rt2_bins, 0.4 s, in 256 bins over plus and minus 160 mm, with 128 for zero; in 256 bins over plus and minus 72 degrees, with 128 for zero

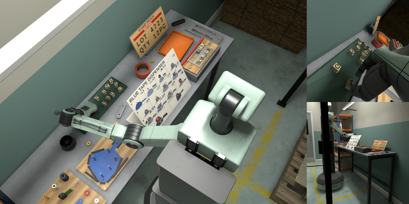R 7 678 908, 2 0 -100, 100 8 2, 15, tips 19 33 148, 21 80 150, 8 53 89, -13 48 79. Base. Camera -364 -37 2296, 40 29 -87, 55 -83 -2

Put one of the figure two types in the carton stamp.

0 128 130 115 128 128 130 222 128 128 128 128 128 128 128 128 128 128 128 128 128 128 128
